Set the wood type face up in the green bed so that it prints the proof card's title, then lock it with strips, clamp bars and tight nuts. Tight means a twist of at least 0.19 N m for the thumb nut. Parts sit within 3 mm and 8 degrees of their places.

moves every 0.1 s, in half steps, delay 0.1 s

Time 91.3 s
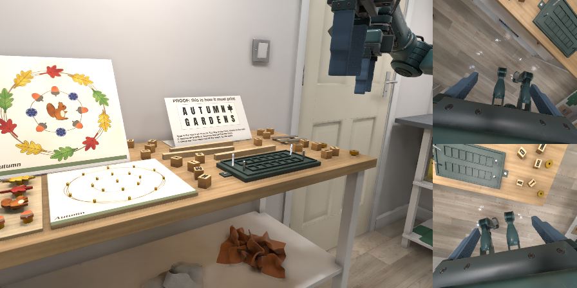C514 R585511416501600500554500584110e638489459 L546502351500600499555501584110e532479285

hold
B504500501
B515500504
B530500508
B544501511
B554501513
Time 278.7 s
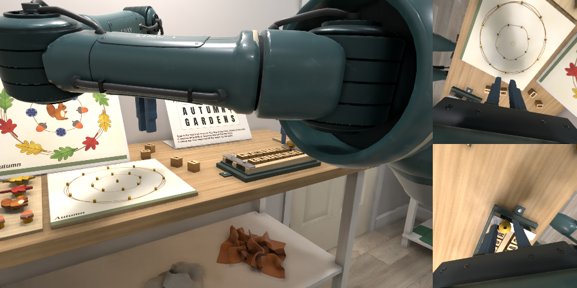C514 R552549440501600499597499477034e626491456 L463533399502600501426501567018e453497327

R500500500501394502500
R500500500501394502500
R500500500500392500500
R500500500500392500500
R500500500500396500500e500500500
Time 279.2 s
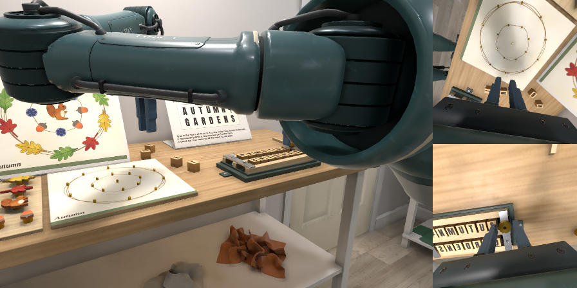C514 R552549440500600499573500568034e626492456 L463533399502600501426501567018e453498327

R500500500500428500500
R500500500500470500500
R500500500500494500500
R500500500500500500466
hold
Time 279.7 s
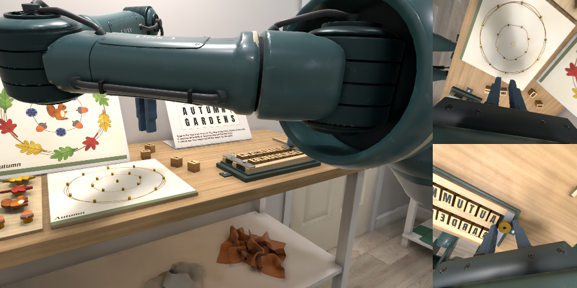C514 R552549440500600499529501596034e626493456 L463533399502600501426501567018e453498327

hold
hold
R501500502500504500500
R501500502500538500500
R501500502500582500500
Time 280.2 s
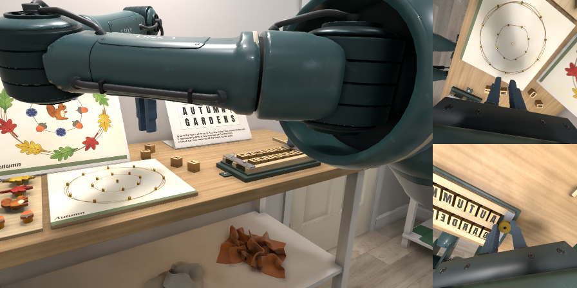C514 R552549440500600499530501595025e626493456 L463533399502600501426501567018e453498327

R501500502500608500500
R500500500499614498500
R500500500499614498500
R500500500500614500500e499486498
R500500500502616499500
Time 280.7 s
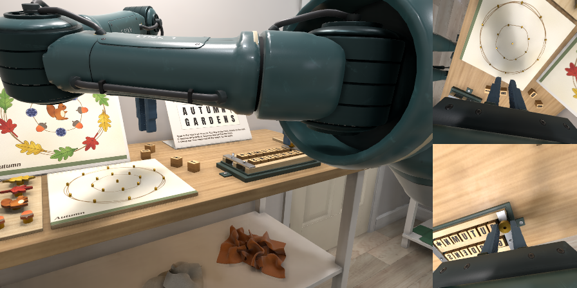C514 R552549440501600499589500545025e626492456 L463533399502600501426501567018e453498327

R500500500499614498500
R500500500499614498500
R500500500499614498500
R500500500499614498500e499486498
R500500500499614498500
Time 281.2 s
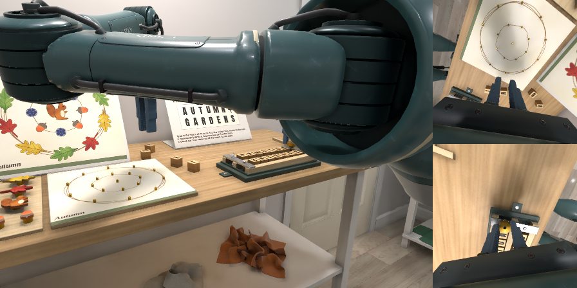C514 R552550440500600499578499437025e626490456 L463533399502600501426501567018e453497327

R498500501499616498500
R498500501499616498500
R498500501500614500500
R498500501500614500500e501486498
R498500501498614501500
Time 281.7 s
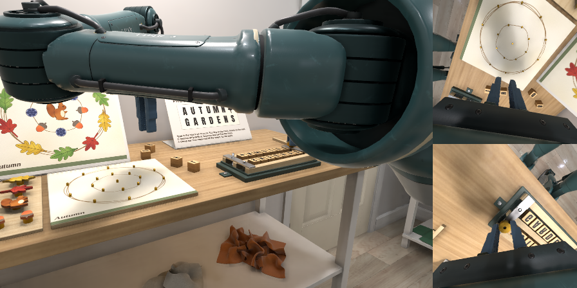C514 R552550440500600499485499401024e626487455 L463533399502600501426501567018e453497327

R498500501500614500500
R498500501500616500500
R498500501500616500500e499484496
R498500501500614500500
R498500501500614500500
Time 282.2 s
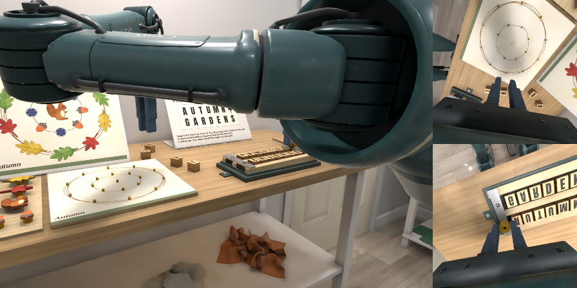C514 R552550440500600499407500464024e626484454 L463533399502600501426501567018e453497327

R498500501500614500500
R498500501500614500500e496484495
R498500501498614499500
R498500501498612499500
R498500501500588500500
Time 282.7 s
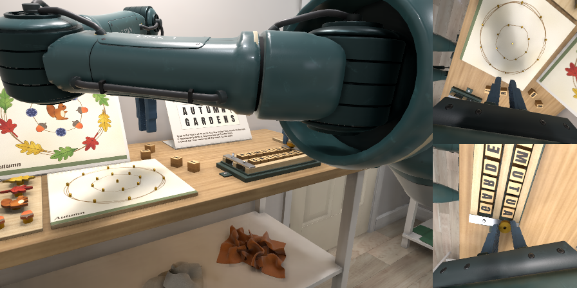C514 R552550440500600499421500562024e625480453 L463533399502600501426501567018e453498327

R498500501500556500500
R498500501500526500500
hold
hold
R498500501500500500515
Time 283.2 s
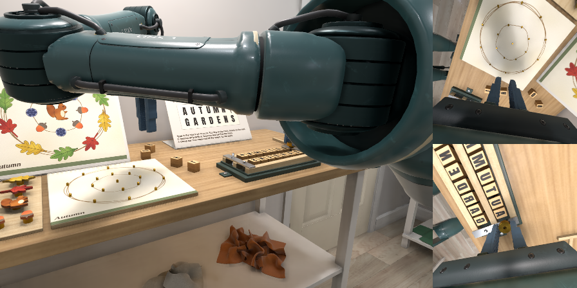C514 R552550440500600499457501590024e625478453 L463533399502600501426501567018e453498327

R498500501500500500509
R500500500
hold
R502500499500496500500
R500500500500464500500
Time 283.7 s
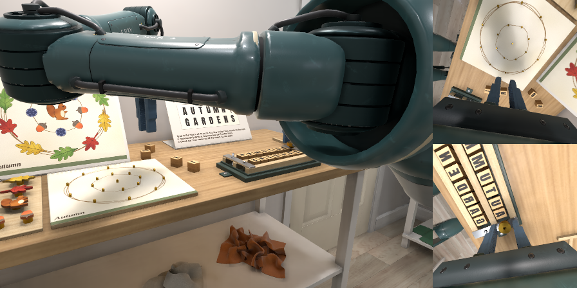C514 R552550440500600499457501590033e625478453 L463533399502600501426501567018e453498327

R500500500500424500500e501506502
R501500502500400500500
R500500500500394500500
R500500500501392502500
R500500500501392502500
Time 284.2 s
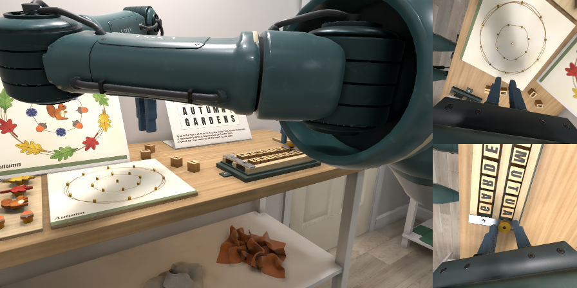C514 R552550440500600499411501546033e625481454 L463533399502600501426501567018e453498327

R500502500500392500500e499508502
R500502500500392500500
R500500500500392500500
R500500500501392502500
R500500500501392502500
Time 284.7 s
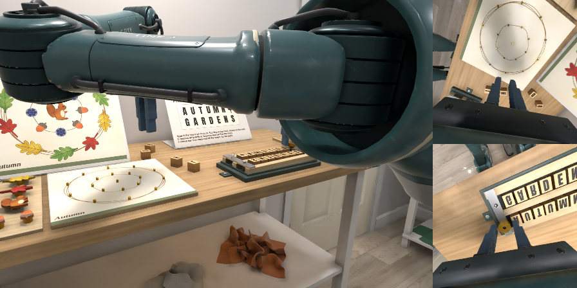C514 R552550440500600498408500460033e625484454 L463533399502600501426501567018e453497327

R502500499500392500500
R500500500500394500500e498504501
R498500501501394502500
R500500500501392502500
R502500499500392500500
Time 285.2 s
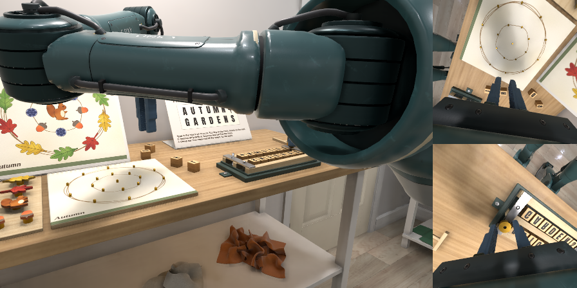C514 R552550440500600498492499400033e626487455 L463533399502600501426501567018e453497327

R500500500500392500500
R498500501500392500500
R500500500500392500500e498504501
R502500499500392500500
R500500500501392502500
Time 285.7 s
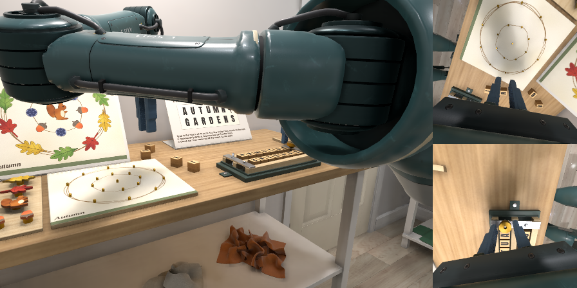C514 R552550440501600499572498431033e625490455 L463533399502600501426501567018e453497327

R500500500501394502500
R500500500500394500500
R500500500500392500500e500500500
R500500500500392500500
R500500500500392500500
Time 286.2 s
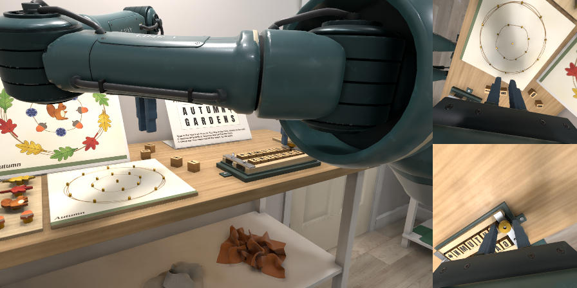C514 R552550440501600499595500531033e626491456 L463533399502600501426501567018e453497327

R500500500500392500500
R500500500500396500500
R500500500500428500500
R500500500500468500500
hold
